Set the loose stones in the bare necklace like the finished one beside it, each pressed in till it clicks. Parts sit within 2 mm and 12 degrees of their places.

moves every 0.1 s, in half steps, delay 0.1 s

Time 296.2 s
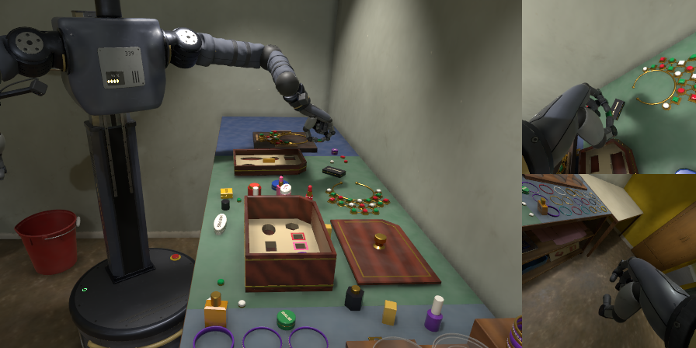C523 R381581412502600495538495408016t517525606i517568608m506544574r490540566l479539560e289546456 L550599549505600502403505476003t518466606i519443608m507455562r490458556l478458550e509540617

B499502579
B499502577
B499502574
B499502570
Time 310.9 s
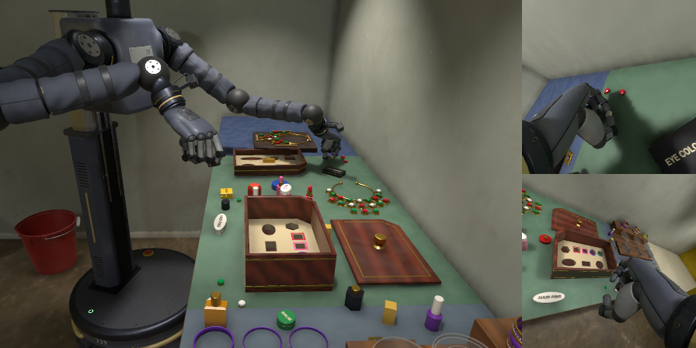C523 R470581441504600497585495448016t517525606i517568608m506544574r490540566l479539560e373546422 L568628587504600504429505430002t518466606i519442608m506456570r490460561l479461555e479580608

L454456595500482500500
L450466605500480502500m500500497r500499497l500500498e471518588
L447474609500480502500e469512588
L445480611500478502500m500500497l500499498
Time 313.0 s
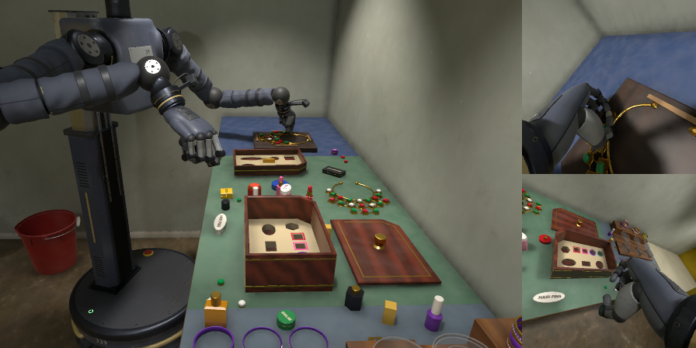C523 R469581441504600497585495448016t517525606i517568608m506544574r490540566l479539560e373546422 L534625657502600505468506406003t518466606i519442608m506455563r490457556l478458551e449588658

Lt500499500i500501500
L500498500t500502500i500498500
L500496500t500503500i500497500
L500490502t500504500i500496500
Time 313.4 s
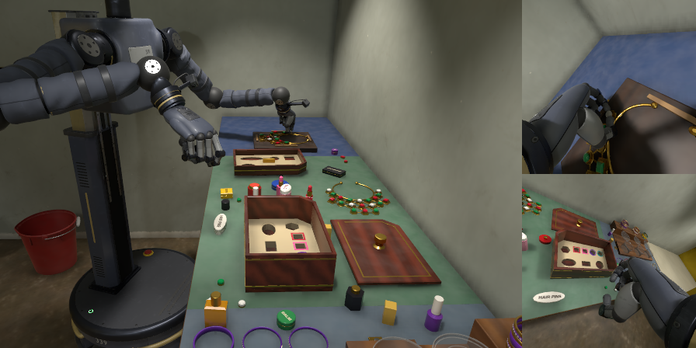C523 R469581441504600497585495448016t517525606i517568608m506544574r490540566l479539560e373546422 L534625656502600505468506406004t518467606i519441608m506455563r490457556l478458551e449588658

L500484502t500504500
Lt500501500i500497500m500501505r500501504l501501504
L500496500i499498499m500500506l500501503
Lm500500506r500502507l501502505
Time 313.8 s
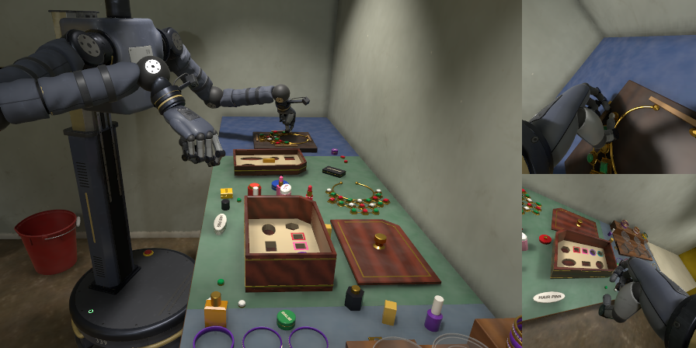C523 R469581441504600497585495448016t517525606i517568608m506544574r490540566l479539560e373546422 L534623657502600505468506406010t518472606i519437608m506456564r490458557l478459552e449587659

Lm500500506r500500504l500501503
Lt499496500i500504500m500501505r500501506l501501505
L500498498500498502500t499495500
L502496498t500496500i501505500m500500502
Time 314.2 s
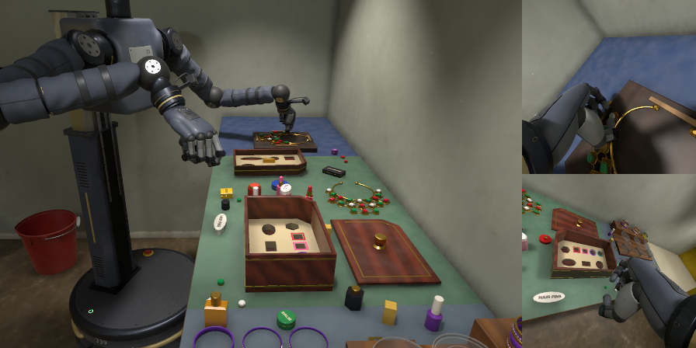C523 R469581441504600497585495448016t517525606i517568608m506544574r490540566l479539560e373546422 L534623657502600505468505406009t518470606i518436608m506456573r490459563l478461557e449587659

L502498498500498500500i500505500
L500500500t500499500i500505500
Lt500498500i501505500
Lt500497500i501505500
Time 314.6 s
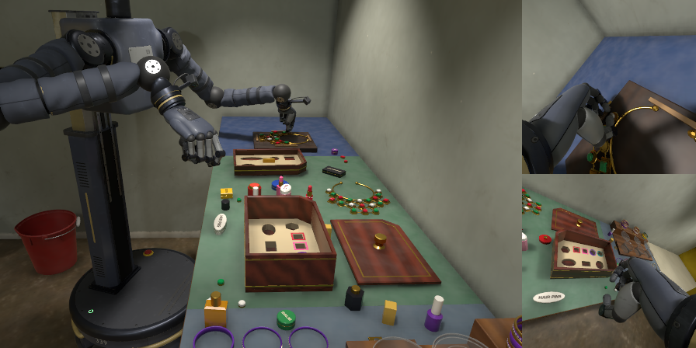C523 R469581441504600497585495448016t517525606i517568608m506544574r490540566l479539560e373546422 L534623656501600505469505405001t518466606i518443608m506457574r490460566l479461559e450587658

L500500500t500497500i501505500
L500502500t500497500
L500508500t500497500
L500512500t500496500
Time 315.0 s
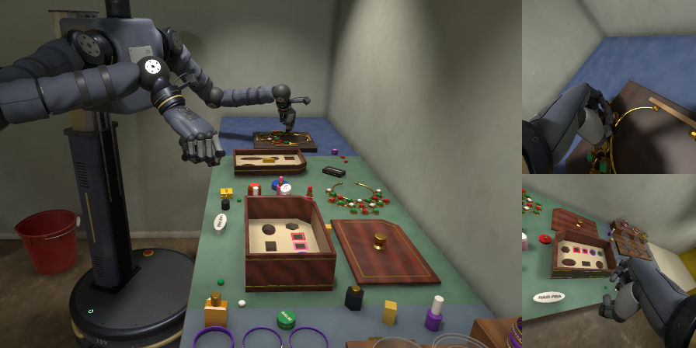C523 R469581441504600497585495448016t517525606i517568608m506544574r490540566l479539560e373546422 L534623657501600505469505405000t518462606i520448608m506457574r490460566l479461559e450587658

L500514500t500496500
L500518500t500496500
L500522502t500498498i500504498m500500499r500500499
L498526502t501494496i501508495m500500497r500500497l500500498
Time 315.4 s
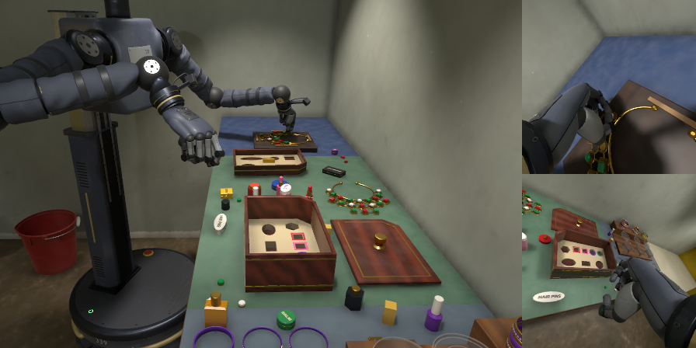C523 R469581441505600497585495448016t517525606i517568608m506544574r490540566l479539560e373546422 L534624656502600505469506405000t517459606i520448608m506456574r490460566l479461559e450587657

Lt502490494i502511493
Lm500500497r500500497l501500497
Li500510495m500500497r500500497
Lt502491496m500500497r500500497l501499498
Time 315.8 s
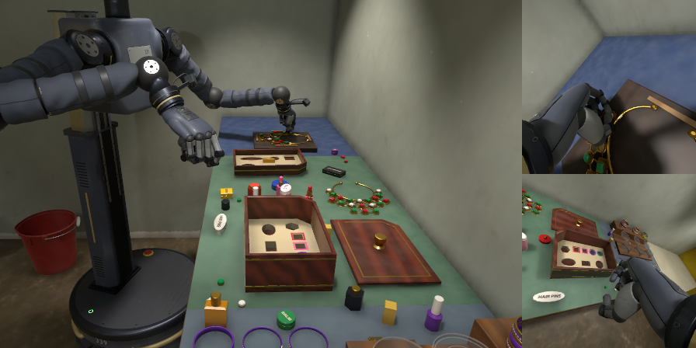C523 R469581441505600497585495448016t517525606i517568608m506544574r490540566l479539560e373546422 L534624656503600505469506405000t517459604i520449606m506456571r490460563l479461557e450588657

L502504502500500500500m500500497r500500497l500500498
Lm500500497r500500497l500500498
Lm500500497l500500498
Lm500500497r500499497l500499498
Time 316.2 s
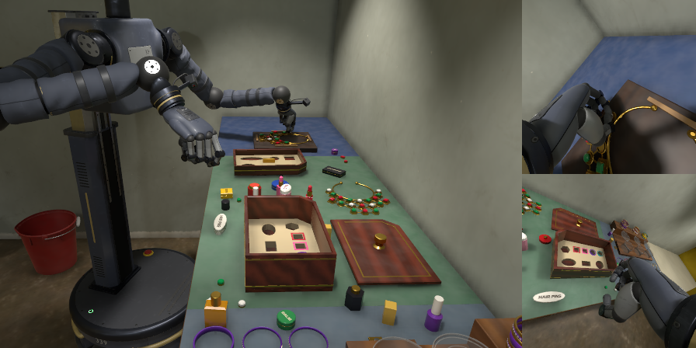C523 R469581441504600497585495448016t517525606i517568608m506544574r490540566l479539560e373546422 L534624656503600505469506405000t517459604i520450606m506456567r490460560l479461554e450588657

Lm500500497l500499498
L500500500m500499498
Lm500499498r500499499l500499499
Lm500499499
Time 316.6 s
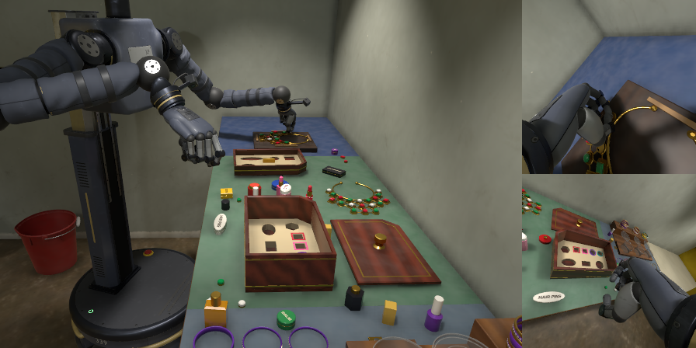C523 R469581441504600497585495448016t517525606i517568608m506544574r490540566l479539560e373546422 L534624656503600505469506405000t517459604i520450606m506456564r490459557l478459552e450588657

Lr499499499l500499499
Lt501492495i501508494
Lt501498498i501502497m500501503r500500501l500501501
Lt500509500i499489500m500501506r500501506l500501503
Lt500516502i498481501m500502508l501503506
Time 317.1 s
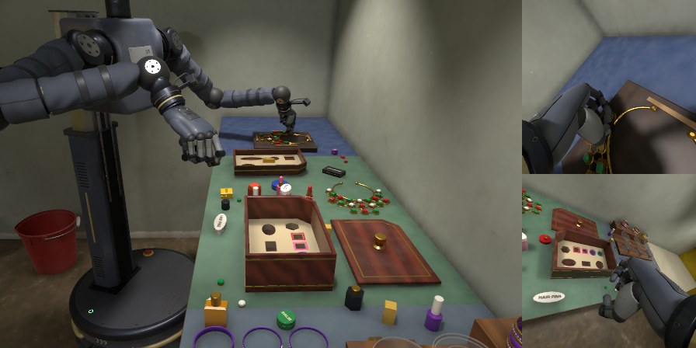C523 R469581441504600497585495448016t517525606i517568608m506544574r490540566l479539560e373546422 L534624656503600505469506405000t517459604i520450606m506455563r490458556l478459551e450588657

Lt500516503i497482502m500501508l501502507
Lm500500506r500500502
Lt500503500r500500502
Li499500500r500500502
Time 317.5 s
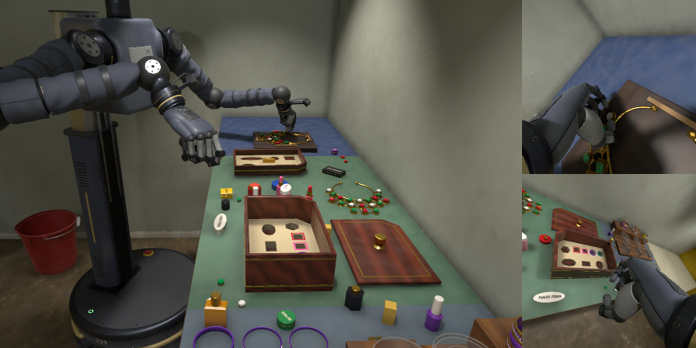C523 R469581441504600497585495448016t517525606i517568608m506544574r490540566l479539560e373546422 L534624656503600505469506405017t517476606i518430608m506457573r490459562l479461558e450588657

Lr500500502
Lr500500502
Lt500499500i500501500
L498492500500500502500i500501500
L498482500
L507476488500506502500
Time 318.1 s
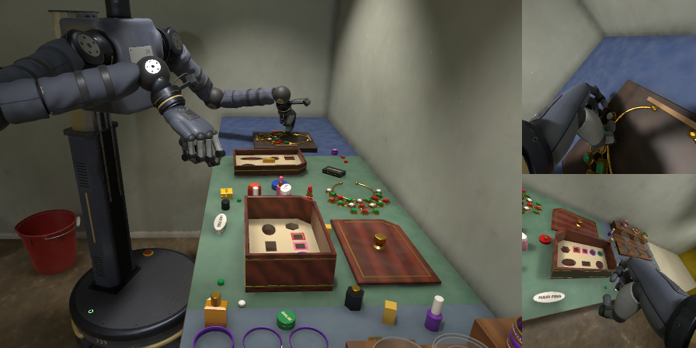C523 R469581441504600497585495448016t517525606i517568608m506544574r490540566l479539560e373546422 L534624656502600505469506405017t517475606i517431608m506457574r490459565l479461559e450588657

L518476471500512502500
L535480444500522500500
L551486423500532500500
L562492407500540500500
